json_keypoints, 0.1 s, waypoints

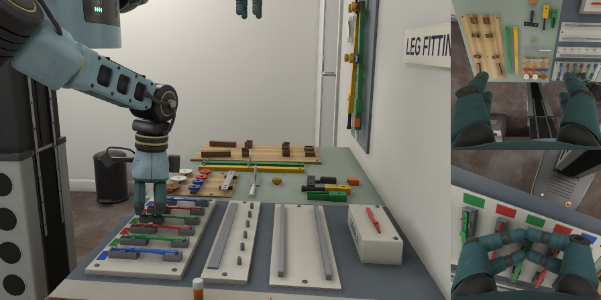R 269 -222 10, -8 -3 -100, -32 95 0, 0, tips 19 -7 109, 19 7 109, -19 8 109, -19 -8 109. L 434 125 409, 0 0 -100, 0 -100 0, 112, tips 19 66 131, 19 -66 131, -19 -66 131, -19 66 131. Base. Camera 515 -957 316, -13 97 -23, 99 13 -1
{"right": {"points": [279.4, -217.9, 129.2, 272.7, -231.2, 9.7, 266.2, -212.3, 9.7], "thumb": [18.6, -6.7, 108.5], "index": [18.6, 6.9, 108.7], "middle": [-18.6, 7.9, 109.2], "ring": [-18.6, -7.6, 109.2]}, "left": {"points": [434.7, 125.1, 528.6, 434.4, 59.4, 408.5, 434.4, 191.1, 408.7], "thumb": [18.6, 66.1, 131.0], "index": [18.6, -66.1, 131.0], "middle": [-18.6, -66.1, 131.0], "ring": [-18.6, 66.1, 131.0]}, "base": [0.0, 0.0, 0.000]}

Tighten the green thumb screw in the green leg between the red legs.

{"right": {"points": [280.1, -210.3, 129.5, 265.6, -213.7, 10.0, 276.0, -196.6, 9.9], "thumb": [18.6, -5.5, 108.8], "index": [18.6, 5.1, 107.3], "middle": [-18.6, 5.4, 107.0], "ring": [-18.6, -4.7, 107.0]}, "left": {"points": [434.4, 124.7, 528.9, 434.3, 59.0, 408.9, 434.3, 190.7, 409.0]}, "base": [0.1, 0.0, 0.000]}
